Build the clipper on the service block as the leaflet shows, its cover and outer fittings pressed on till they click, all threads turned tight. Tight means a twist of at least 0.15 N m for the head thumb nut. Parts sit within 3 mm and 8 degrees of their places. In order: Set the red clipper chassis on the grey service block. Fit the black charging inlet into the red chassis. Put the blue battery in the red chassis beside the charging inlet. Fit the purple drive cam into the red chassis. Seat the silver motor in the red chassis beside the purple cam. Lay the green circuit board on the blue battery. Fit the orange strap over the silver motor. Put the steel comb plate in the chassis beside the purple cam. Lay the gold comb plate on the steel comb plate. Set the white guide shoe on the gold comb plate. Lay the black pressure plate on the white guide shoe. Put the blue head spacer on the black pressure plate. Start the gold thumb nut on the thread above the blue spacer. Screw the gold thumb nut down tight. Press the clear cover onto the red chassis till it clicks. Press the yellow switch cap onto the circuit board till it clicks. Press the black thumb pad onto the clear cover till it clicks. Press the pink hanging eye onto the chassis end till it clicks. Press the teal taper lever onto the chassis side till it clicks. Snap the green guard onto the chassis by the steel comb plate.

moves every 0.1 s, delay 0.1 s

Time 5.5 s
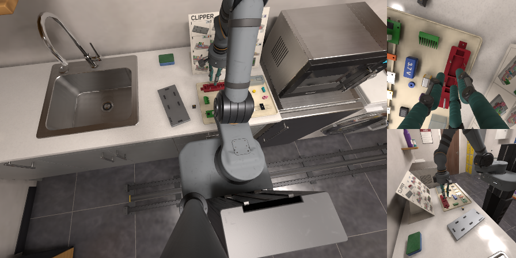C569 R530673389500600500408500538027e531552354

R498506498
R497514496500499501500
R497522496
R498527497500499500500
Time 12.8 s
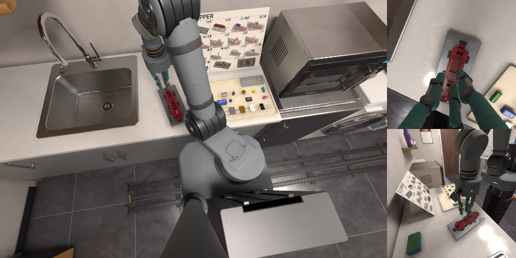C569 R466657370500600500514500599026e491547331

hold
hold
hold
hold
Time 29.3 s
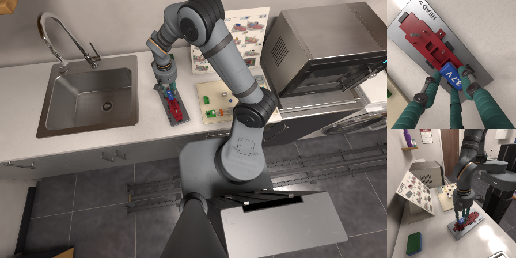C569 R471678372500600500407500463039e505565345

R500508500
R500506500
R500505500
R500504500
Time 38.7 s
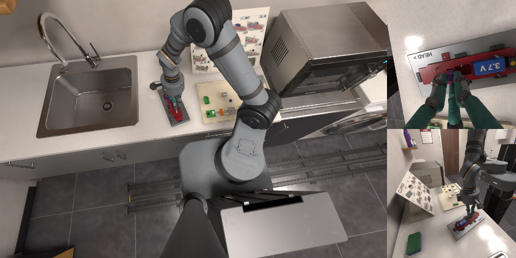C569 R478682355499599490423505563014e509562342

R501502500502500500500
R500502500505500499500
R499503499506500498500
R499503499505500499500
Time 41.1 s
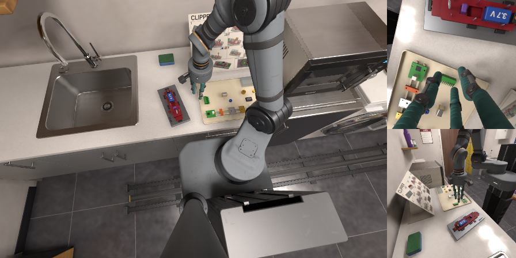C569 R511669367500600500403500523037e535550337

R556511520500478499500
R546517517501482499500
R534522513501487499500
R518520507501493499500
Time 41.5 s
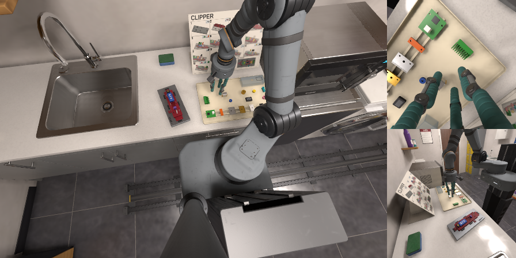C569 R535675375499600500400499492037e548553343

R506515503e502512507
R500508500
R500502499500500500500
hold
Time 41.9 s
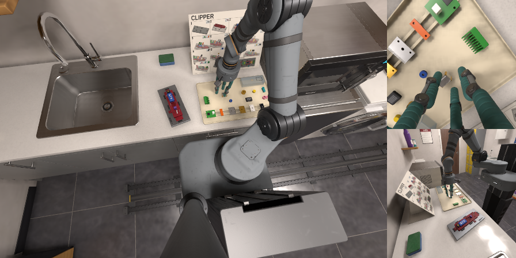C569 R540682377500600500401500486037e551558347

hold
R499508500500499500500
R499516500500498500500
R500516501
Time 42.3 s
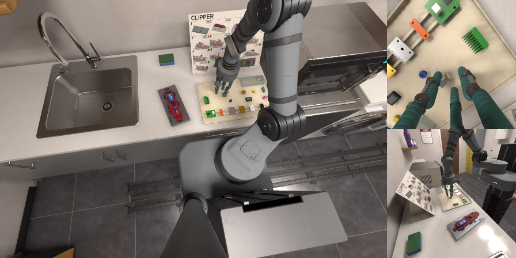C569 R540683377500600500401500485037e550559348

R500511501500499500463
R500505499
R500501499
hold
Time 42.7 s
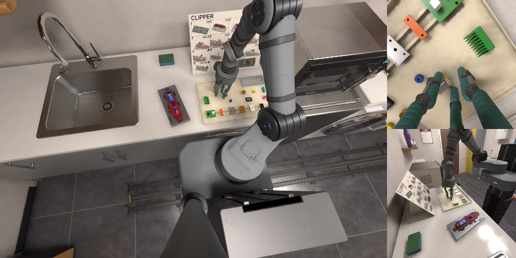C569 R540688377500600500401500483032e549563351

hold
hold
hold
hold
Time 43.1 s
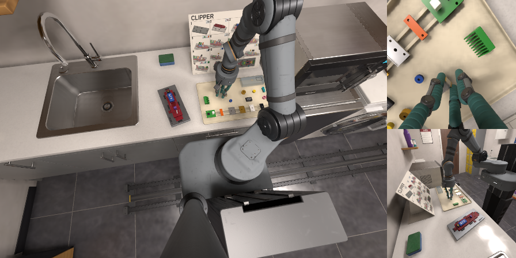C569 R540688377500600500401500483024e549562351

hold
hold
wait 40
R500498500
R500490500
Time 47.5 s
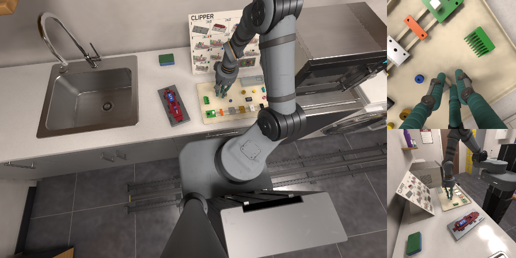C569 R540688377500600500401500483023e549562351

R499479500500498500500
R491465497500489500500
R479456493500478500500
R462464486500466499500
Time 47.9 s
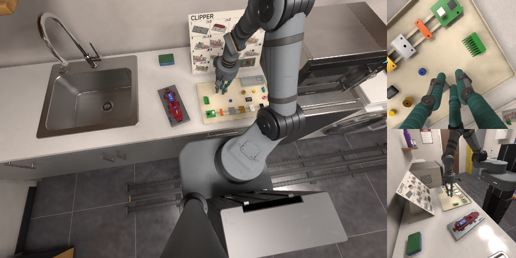C569 R537676376499600500404500472023e550556345

R447478481499457499500
R441489479499454499500
R441494480499452500500
R443497479499452501500
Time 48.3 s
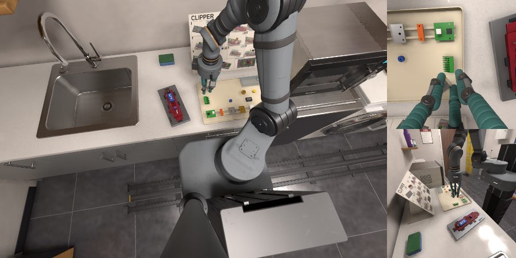C569 R514667368501600500441501419023e540550336

R443497479499453501500
R441499479500454500500
R441503479500457500500
R450512483500466501500
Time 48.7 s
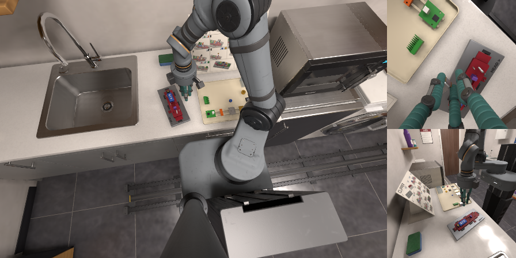C569 R489666359501600500508500400023e524551334

R464520487500477501500
R482520493500488501500e481514502
R495516499e494510502
R501508501
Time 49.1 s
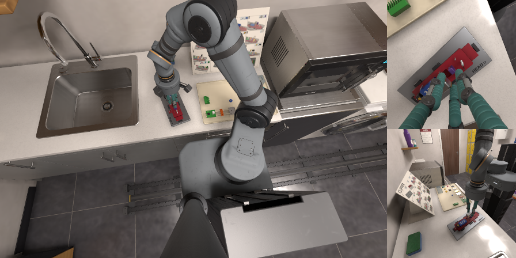C569 R476674354501600500538500407023e510556334

hold
R501500500
hold
hold
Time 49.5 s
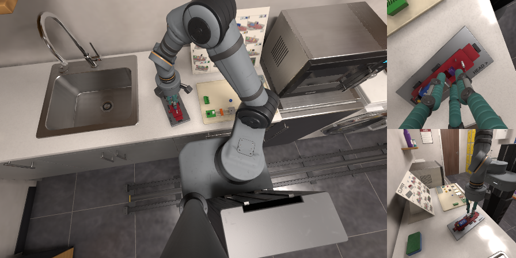C569 R476675355500600500537500407023e509557335

hold
hold
R501500501
hold
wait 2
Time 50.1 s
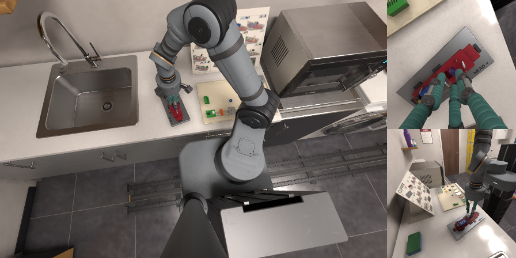C569 R476675355500600500537500407023e510557335

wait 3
R500500499500499500500
R500502499
R500506499
R500509499
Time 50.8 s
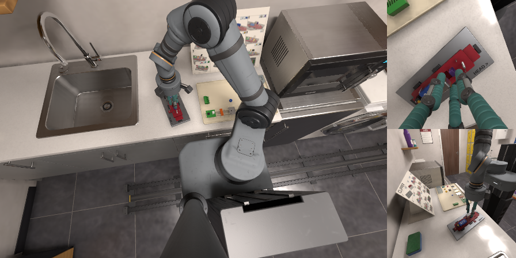C569 R476675355500600500538500407023e509557335

R500509500
R500509500
R500507500
R500506500
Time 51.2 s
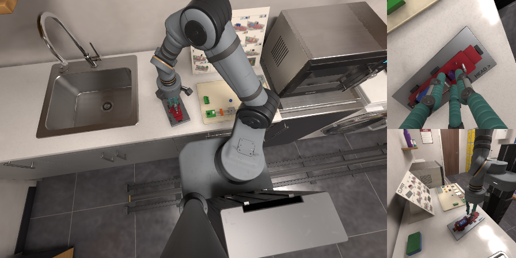C569 R476680354501600500538500407023e507560336

R500505500
R500504500
R500504500
R500504500
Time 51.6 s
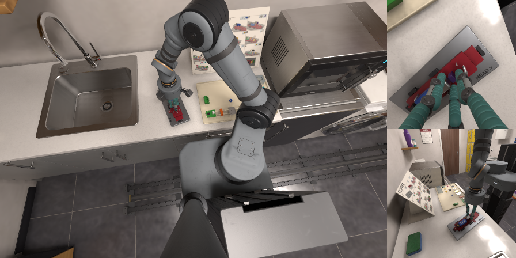C569 R476682355500600500538500407023e506561337

R501504500
R501504500
hold
hold
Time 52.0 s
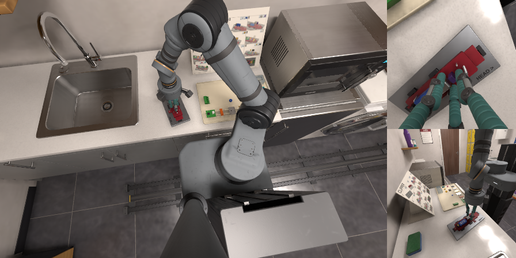C569 R476683355500600501538501408023e506561337

hold
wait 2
R501502500499500499510
R501502500499500499506
R500502500
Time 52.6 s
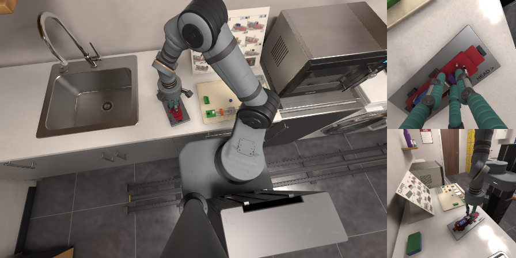C569 R476683355500600501538500408025e506562337

hold
R500498499
R500492499
R500487500
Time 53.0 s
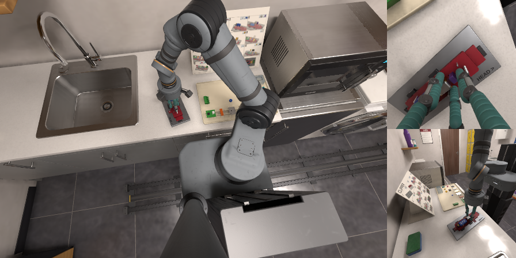C569 R476683355501600500538500408029e506562337

R500487501
R498490506
R494495516
R491499521
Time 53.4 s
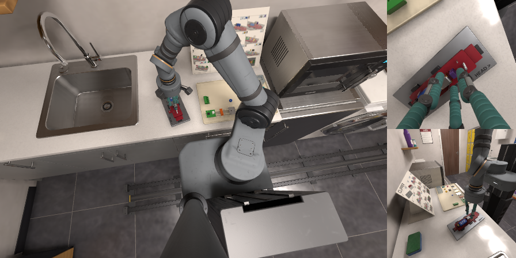C569 R475678356501600500538500407029e508559337

R494500513500501500500
hold
hold
R500500500500500500471
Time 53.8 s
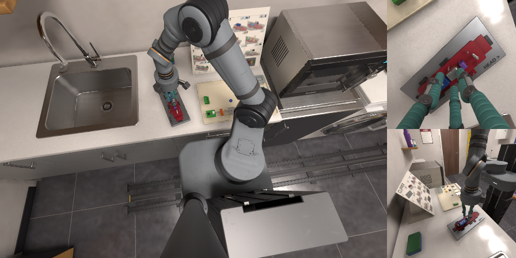C569 R473678361501600500537499407029e507560339

R500501501
hold
hold
hold
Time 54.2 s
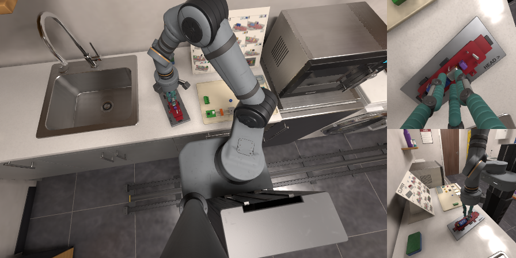C569 R473678361501600499537499407016e506561340

hold
hold
hold
R500501500
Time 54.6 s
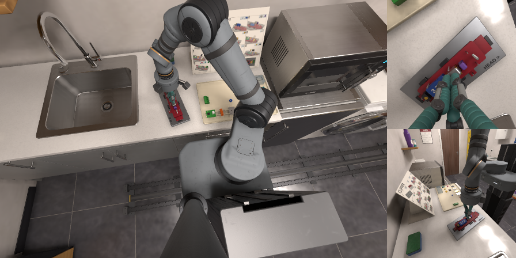C569 R473678361501600500537499407002e506561340

R500506500
R500510500
R500509500
R500506500
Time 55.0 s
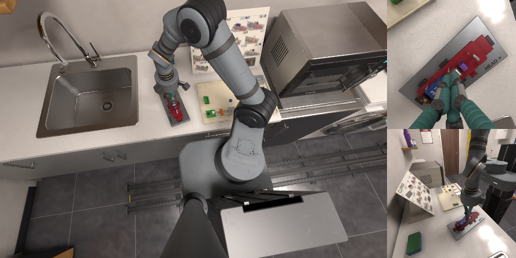C569 R473680361501600500537499407002e505562340

R500507500
R500509500
R500510500
R500512500500500500500
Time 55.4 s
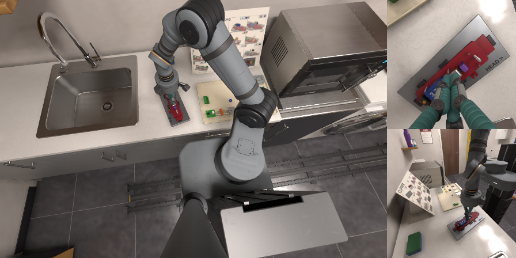C569 R473681362501600500537500407002e504563341

R500514500
R500516500
R498501502
hold
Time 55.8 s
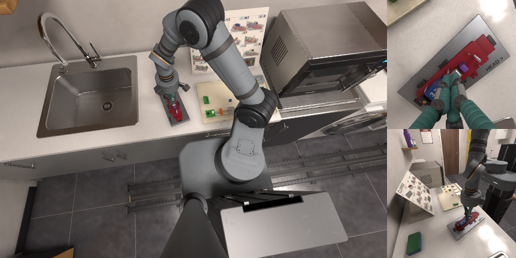C568 R472681362500600500537500407002e504563342

R499502501500500500500
hold
R501502499
R501501500
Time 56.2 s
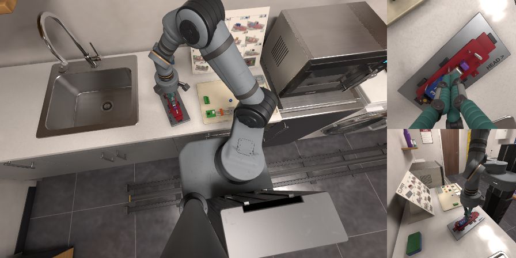C569 R473681362500600500537500407002e505562341

R500494500
R503485499500500500540
R514476497500502500540
R527473494500504500540
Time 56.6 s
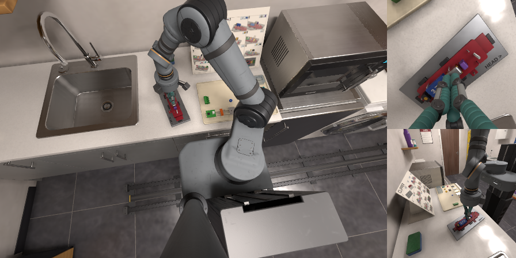C569 R473678361500600500537500407003e507560340

R542482490500505500540
R554494487500507500540
R558502487500508500539
R558505487499508500500
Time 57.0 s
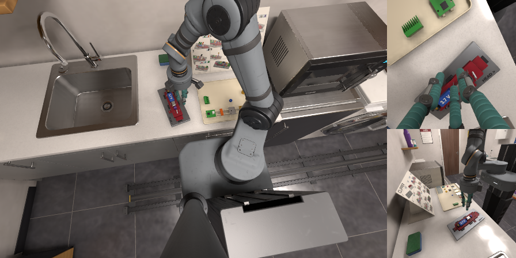C569 R490670357500600501529501404033e522552334

R556507486499508499500
R554510487499507499500
R544514490499505499500
R533518492500504499500e515509501
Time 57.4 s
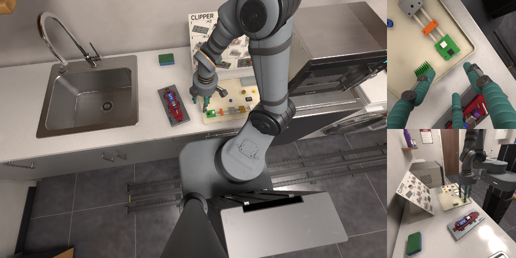C569 R515674351499600500518500402063e536548331

R518517496e506511502
R507513498
R501507500
hold
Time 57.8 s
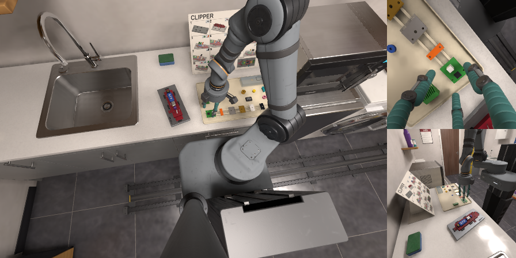C569 R525680349500600500514500401063e539552332

R500500500
R500500499
R500501500
R499506500
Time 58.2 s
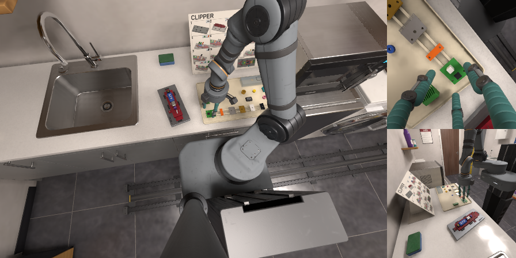C569 R525681349500600500514500401063e539552332

R499511500
R499515500
R500516500
R500513500
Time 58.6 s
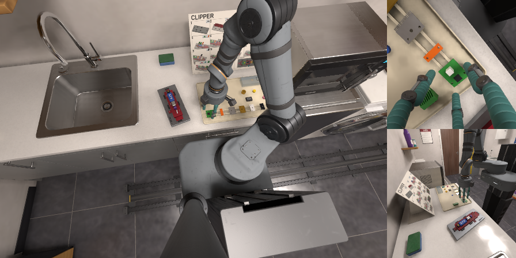C569 R524685349500600500515500401063e537556335

R500508500500500501460
R500503500500500501460
R500500500500500500460
R500500500500500500460
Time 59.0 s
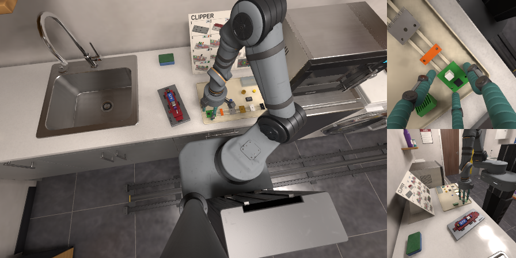C569 R524689349500600500515500401059e535559337

R500500500500500500490
R501500500500500500490
R500500500500500500490
hold
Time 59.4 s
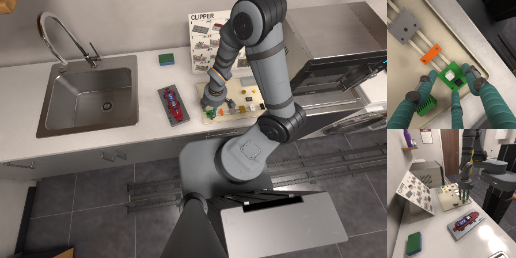C569 R524689349500600500515500401055e535558337

R500498500
R500490500
R498480501500502500500
R488467505500511500500
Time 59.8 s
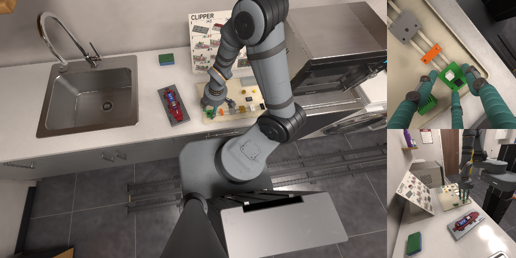C569 R524687349500600500515500401055e536557336

R476459510499523499500
R459467516499533499500
R445480522500539500500
R439491526500543500500
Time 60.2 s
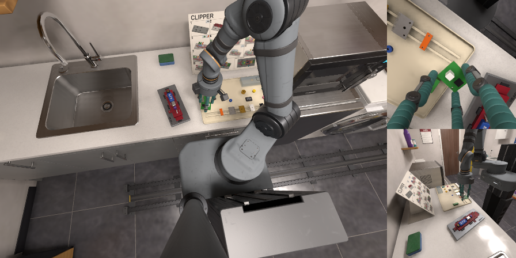C569 R514672354500600500483500401055e536549331

R438495526500544500500
R438498525501543500500e461518516
R441501524502539500500
R450510520501531501500
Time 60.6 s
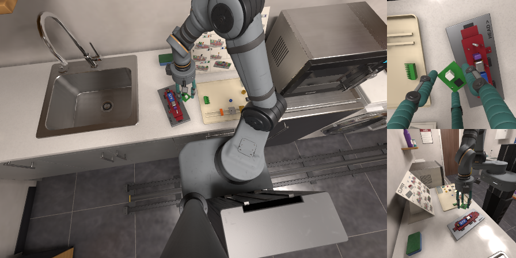C569 R488669365501600499426500433055e520555338

R462518515501522501500
R479519509501512501500
R494516503
R501509500
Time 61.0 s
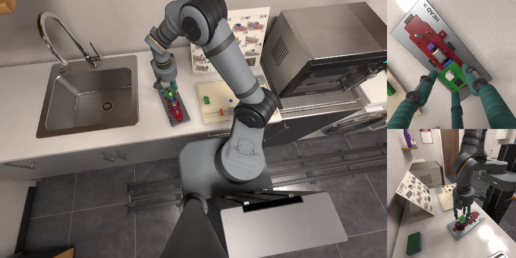C569 R471676371502600499407501463055e507564344

hold
hold
hold
hold
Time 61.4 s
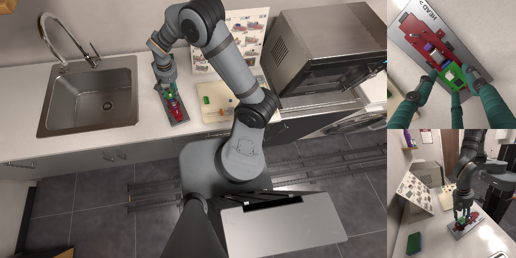C569 R471678372500600500407500463055e506565345

R500504499
R500507499501500500500
R500507499
R500504500
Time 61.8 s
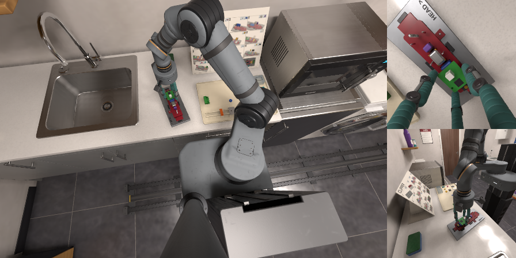C569 R471680371501600500407501463055e505566345

R500503500
R500503500
hold
hold
